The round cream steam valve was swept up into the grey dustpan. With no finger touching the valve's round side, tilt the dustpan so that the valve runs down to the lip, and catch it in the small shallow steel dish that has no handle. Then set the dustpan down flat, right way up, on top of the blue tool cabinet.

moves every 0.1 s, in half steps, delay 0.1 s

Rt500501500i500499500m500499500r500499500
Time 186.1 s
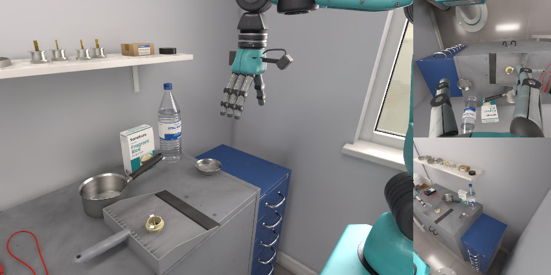C523 R526541390501600500433500426106t500436622i519562623m500562623r481562623

Rt500504499i500495500m500495500r500495500
Rt500506501i500482504m500491502r500491502
Rt500507501i500473505m500490502r500490502
Rt500509501i500473503m500489501r500489501
Rt500509501i500473500m500491500r500491500
Rt500509500i500474497m500492499r500492499
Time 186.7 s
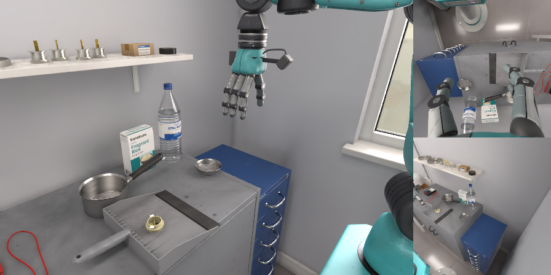C523 R526541390501600500433500426089t500446623i519534628m500549625r481549625

Rt500510500i500474495m500492499r500492499
Rt500511499i500475492m500492499r500492499
Rt500509498i500480491m500495499r500495499
Ri500486491m500497499r500497499
Ri500491492
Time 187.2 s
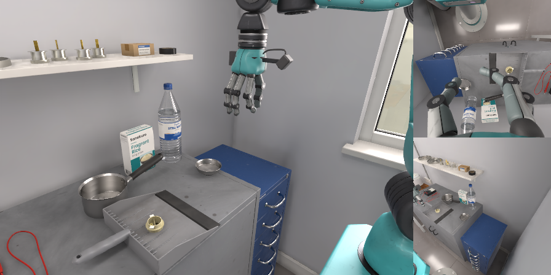C523 R526541390501600500433500426065t500459623i519498619m500538624r481538624

Ri500494493
Ri500495493
R491504497500502500500i500496493
R476512491500506500500i500497494
R461522486498514500500
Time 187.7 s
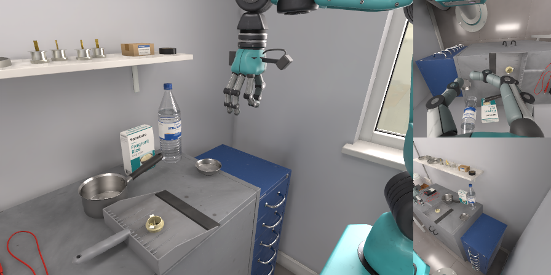C523 R525541390501600500432500427062t500461622i519489607m500537623r481537623

R448528480498524500500
R440532477498532500500
R434536476496536501500
R432538476496538501500
R431540474496540501500
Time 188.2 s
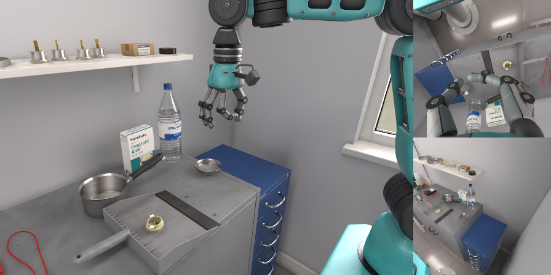C523 R510549384501600497415499447062t500461622i519488605m500537623r481537623

R431540472496540501500
R431540474496538501500
R431542474496538501500
R434542476496540501500
R434544476496540501500
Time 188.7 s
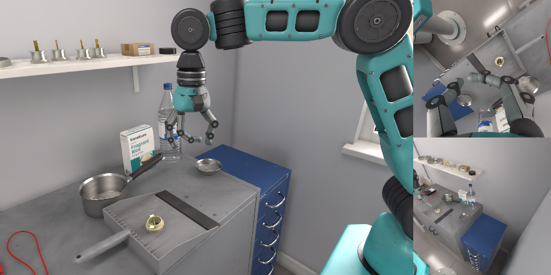C523 R491561377499600495402498481062t500461622i519488605m500537623r481537623

R435544474496540501500
R436546476496540501500
R437548475496538503500
R437550475496538501500
R440550477496540501500
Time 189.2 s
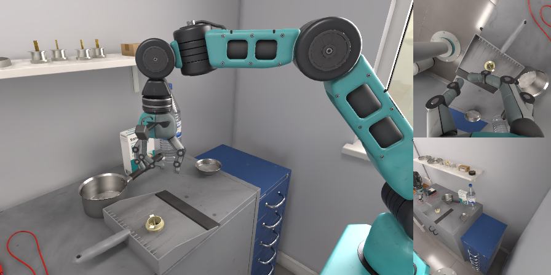C523 R474573370497600492401498517062t500461622i519488605m500537623r481537623

R442554477496538501500
R444556476496538501500
R448562480496540501500
R452564479498540500500
R461564482498534500500
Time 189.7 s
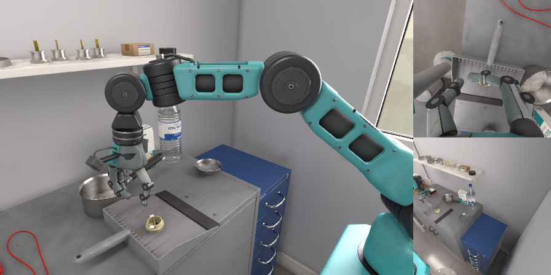C523 R459589364494599491414500552062t500461622i519488605m500537623r481537623

R470564486498526502500
R480554491498518502500
R489542494
R496526499
hold
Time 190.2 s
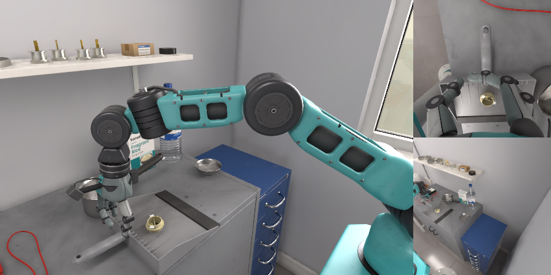C523 R452603361492599491425500566062t500461622i519488605m500537623r481537623

hold
hold
hold
R496514501
R490530500
R488540500
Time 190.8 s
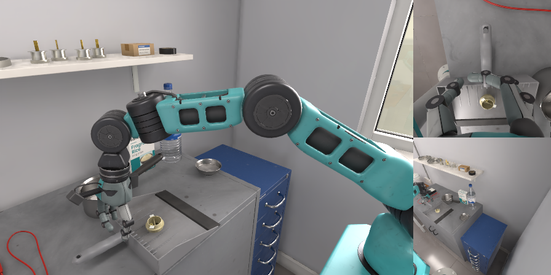C523 R452606361492599491425500566062t500461622i519488605m500537623r481537623

R490542500
R492538499
R496532499
R498518498
hold
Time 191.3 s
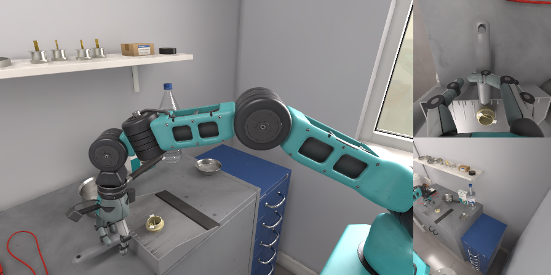C523 R450614361492599491425500566062t500461622i519487604m500537623r481537623

R502506500500500498500i500502501
Ri500503502
Ri500503503
Rt500504500i500504504m500496500r500496500
Rt500521500i500504505m500481500r500481500
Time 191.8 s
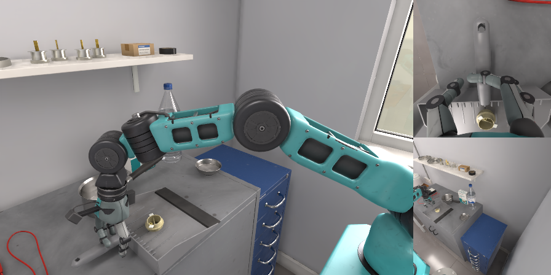C523 R450615360492599490424500566061t500461622i519488604m500537623r481537623

Rt500531499i500505506m500479499r500479499
Rt500534494i500505506m500476494r500476494
Rt500531491m500477492r500477492
Rt500524489m500478490r500478490
Rt500533481i500504504m500478490r500478490
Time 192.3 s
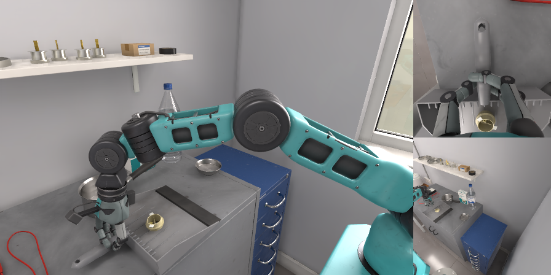C523 R450615360492599490424500565016t500487621i519489606m500518622r481517622

Ri500503502
hold
Ri500501500m500477490
Ri500499499
R500502500
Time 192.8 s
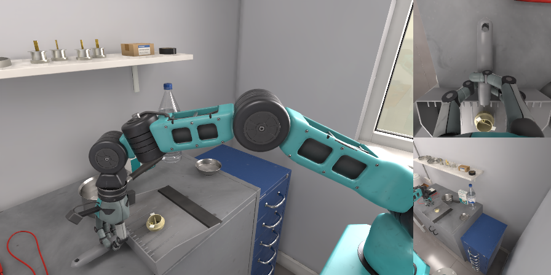C523 R450615360492599490424500565015t500489622i519490605m500519622r481518622

R500502500
Ri500498500
R510496500504496497500i500498500
R521488503505492495500i500497500
R537476504507486493500
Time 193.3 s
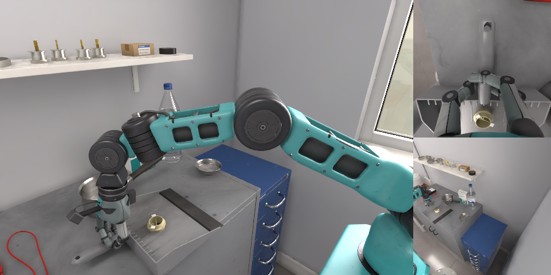C523 R451614361493599492423500564016t500489622i519487604m500519622r481518622

R550466508509480491500i500501502
R565458514511474490500i500504504
R574460521511468492500
R579462528509464495500
R582470534509462495500
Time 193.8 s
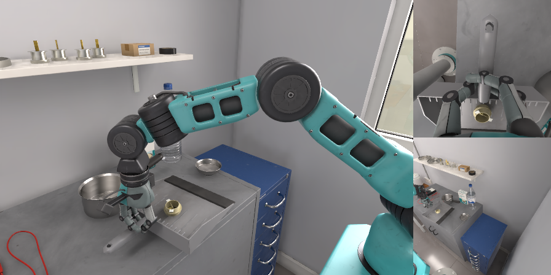C523 R469605366501600498409501541016t500489622i519486604m500520622r481518622

R583474540507462495500
R583480542505462495500
R586484545504462497500
R586486543504462499500
R584488544504462499500
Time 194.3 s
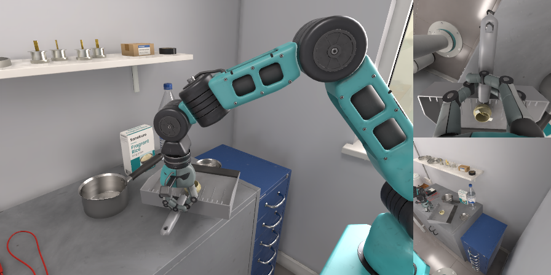C523 R492600377502600502400501507016t500489622i519486604m500520622r481518622

R581490542502462498500
R579490540502460498500
R577490539502460498500
R573490537500462500500
R571490538500462500500
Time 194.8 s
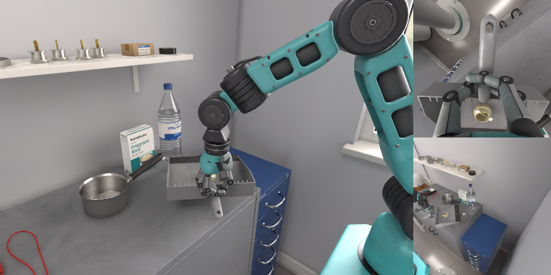C523 R513598388501600501404501471016t500489622i519486604m500520622r481518622

R571490538500462498500
R568492536500462498500
R571492538500462498500
R573490539500460498500
R579490542497462496500
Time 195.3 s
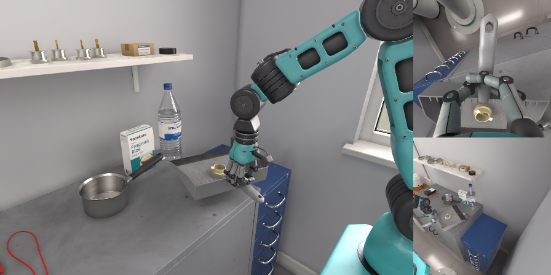C523 R531596397502600500418501442016t500489622i519486604m500520622r481518622

R586492543495464497500
R581494542495468497500
R573494537497476494500
R555494528497486496500
R540496520500492498500
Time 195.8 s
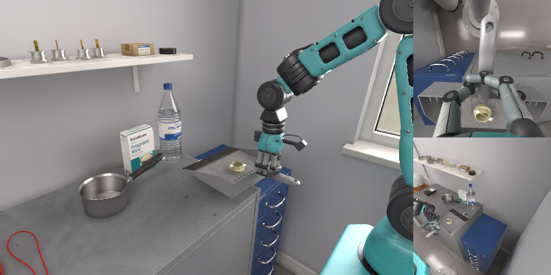C523 R553594408506600495438500421016t500489622i519486604m500520622r481518622

R520498511
R507498503502498500500
hold
hold
R498494502498500498500
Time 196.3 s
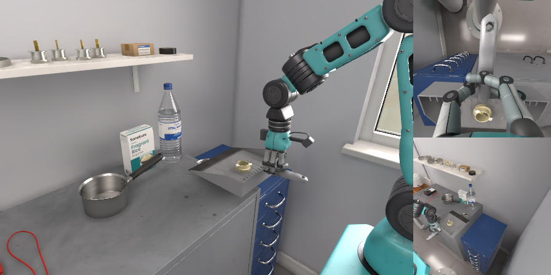C523 R555594409508600495440500420016t500489622i519486604m500520622r481518622

R497490505495502495500
R497490507493502493500
R495490509491500491500
R494488513486500488500
R492488513486502488500
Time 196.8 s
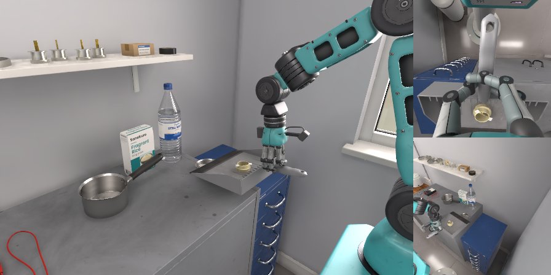C523 R555591411516598486440498420016t500489622i519486604m500520622r481518622

R492488513488502488500
R492488513488500490500
R494488511491500493500
R495488507495500495500
R495486505497500496500
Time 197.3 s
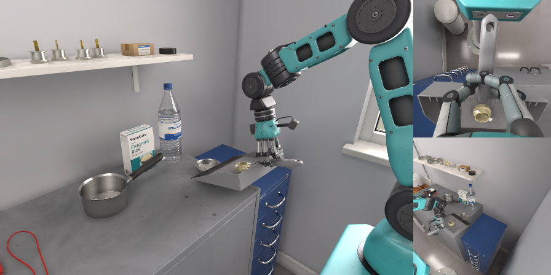C523 R553588414525594476439496421016t500489622i519486604m500520622r481518622

R493486505497500496500
R493486505495500497500
R493486505495500497500
R495486507497500496500
R495486507497500496500
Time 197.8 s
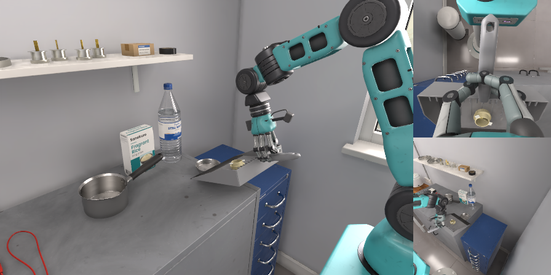C523 R551585415530591472439496421016t500489622i519486604m500520622r481518622

R493486505495500497500
R493484505495500497500
R495486507495500495500
R495486507495500497500
R493486507495500497500
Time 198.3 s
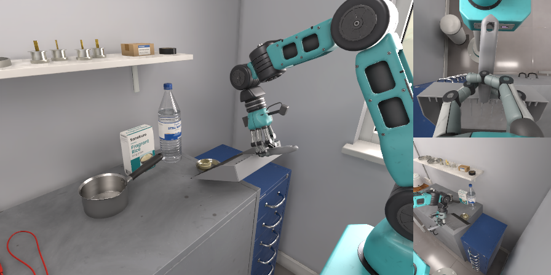C523 R550582417534588468438495421016t500489622i519486604m500520622r481518622

R493486507497500496500
R491488507497500494500
R493488505497500496500
R496492503498500498500
hold
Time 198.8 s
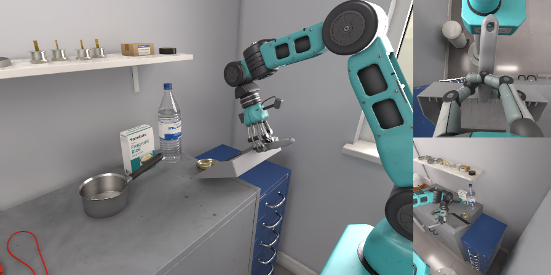C523 R548578418538586464438494422016t500489622i519486604m500520622r481518622

hold
R505504495505500505500
R511508490510500511500
R516512485514500514500
R519516489517502516500
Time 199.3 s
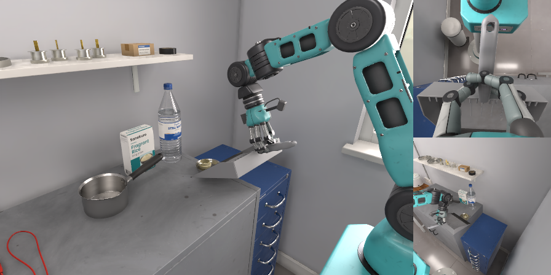C523 R550580416533589469438495421016t500489622i519486604m500520622r481518622

R516512524515504516500
R512508567515506516500
R513512595514506514500
R516516605514506512500
R518520606514506512500
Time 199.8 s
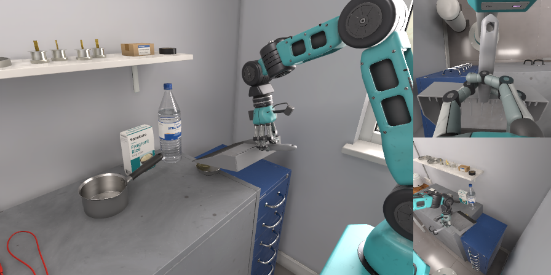C523 R553584431521595478436496424016t500489622i519486604m500520622r481518622

R518524604514506512500
R518530604512504510500
R518534602511504508500
R515540599509504507500
R511550595507502507500
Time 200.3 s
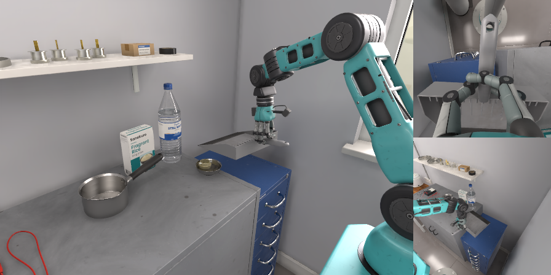C523 R558593462511599487432498427016t500489622i519486604m500520622r481518622

R504562588507500505500
R496570582507498503500
R489578575504496501500
R486584567502496502500
R483588559502496502500
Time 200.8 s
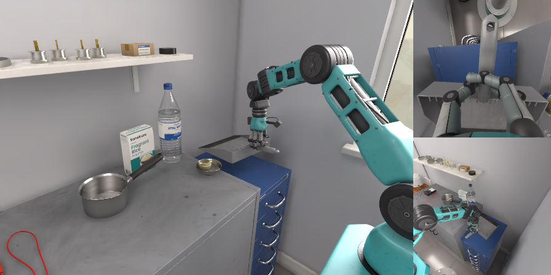C523 R557613483510599489433498426016t500489622i519486604m500520622r481518622

R480588554502496502500
R480580543
R485568535503498504500
R490548524
R492532515
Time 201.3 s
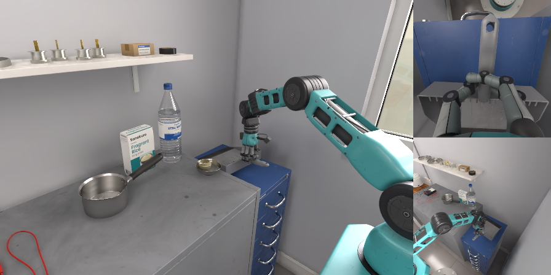C523 R553633494509599490435498424016t500489622i519486604m500520622r481518622

R495516509
hold
hold
hold
R500500500
R500506500
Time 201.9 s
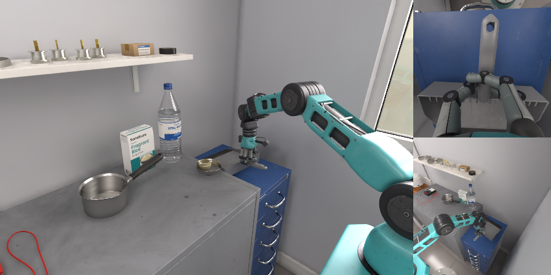C523 R552635495509599490435498424016t500489622i519486604m500520622r481518622

R500510500
R500510500
R500510500
R500510500
R500510500i500502501
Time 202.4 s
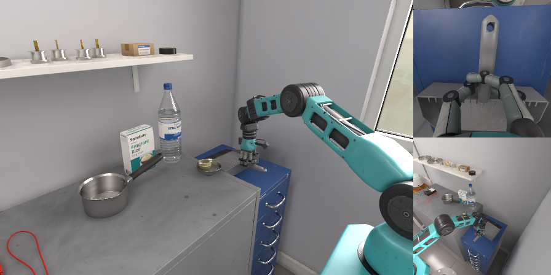C523 R552639495509599490435498424016t500490622i519487605m500520622r481518622

R500510502i500503501
R500498500i500505501
Ri500506502
Ri500506503
Ri500505504
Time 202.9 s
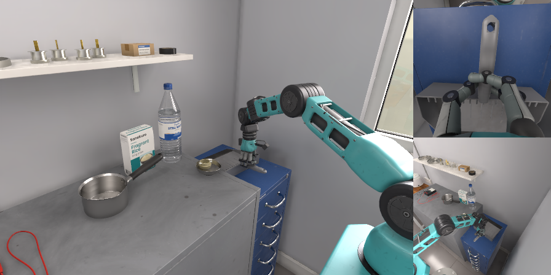C523 R552639495508599490435498424016t500490622i519490604m500520622r481518622

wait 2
Rt500527483i500498500m500479492r500481492
Rt500499498i500496500m500518500r500518500
Rt500471500i500494501m500521501r500520501
Ri500494500m500522500r500521500
R500502500500500498500t500469499i500499500m500516498r500518498
Rt500482498i500502500m500503499r500506500
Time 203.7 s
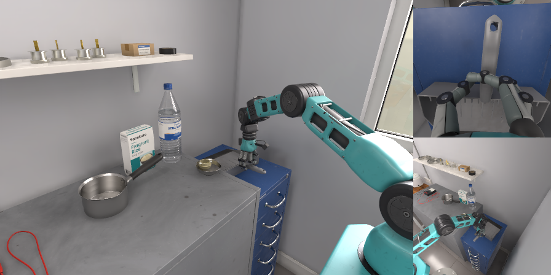C523 R552639495508599491435498424056t500470623i519485605m500540623r481537622

Rt500493499i500504501m500496500r500499501
Rt500500501i500506502m500494501r500495501
Rt500502501i500507502
Ri500508502
Ri500507503
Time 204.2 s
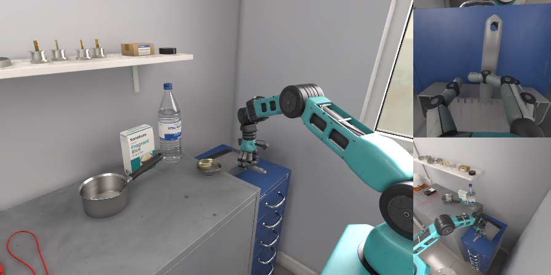C523 R552639495509599490435499424064t500460622i519489605m500539623r481538623

Rt500501500i500503503
R500502500i500499503
R500500500i500495503
R500488500i500491500
R502472500i500491499
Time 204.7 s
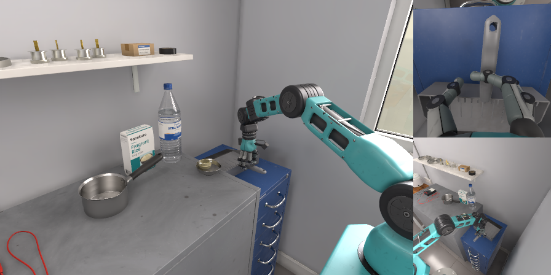C523 R552638495509599490435499424062t500461622i519489608m500538623r481538623

R502460498i500496498
R501460496i500502498
R500474498i500504499
Ri500504500
R500500500
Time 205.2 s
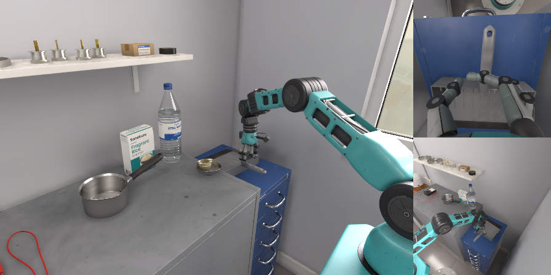C523 R553630494509599490435499424062t500461622i519487606m500538623r481538623

hold
R500496498t500503500i500519511m500497500r500497501
R503474493t500499500i500545517m500501500r500501501
R506450487t500495500i500548514m500505500r500505500
R509434480t500491500i500534507m500509500r500509500
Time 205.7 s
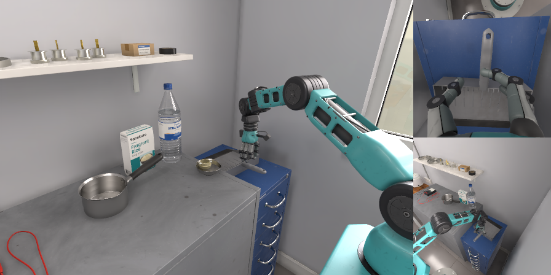C523 R553626493509599491435499424061t500461622i519514621m500537623r481537623

R512430474t500492500i500524501m500508500r500508500
R510440476
R508458485
R503478491
hold
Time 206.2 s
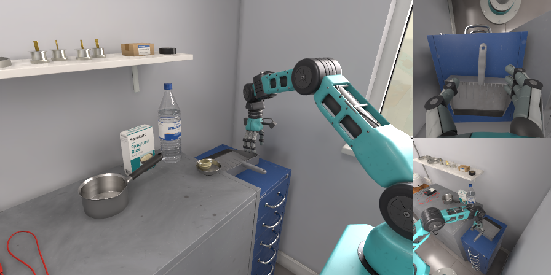C523 R556611488509599491435499424078t500453622i519546624m500546623r481546623

R500500500
hold
hold
hold
hold
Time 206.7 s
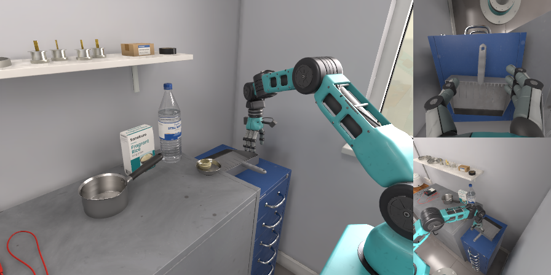C523 R556611488509599490435499424078t500453622i519546624m500546623r481546623

hold
hold
hold
hold
hold
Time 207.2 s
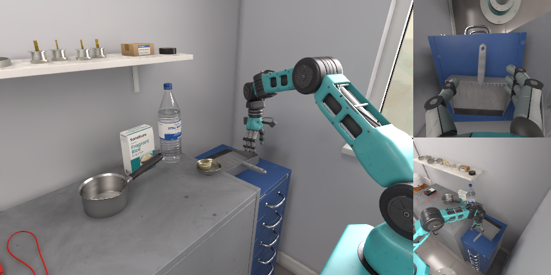C523 R556611488509599490435499424079t500453622i519546624m500546623r481546623

done
